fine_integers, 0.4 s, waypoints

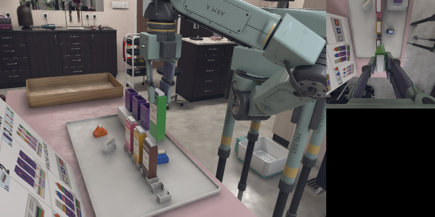R 583 -67 1125, 0 0 -100, -97 26 0, 24. Base. Camera 978 371 1343, -63 -67 -40, -74 67 5
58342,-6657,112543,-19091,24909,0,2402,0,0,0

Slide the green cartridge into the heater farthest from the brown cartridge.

50848,-21687,112560,-19098,24945,-33,1577,-4,7,1
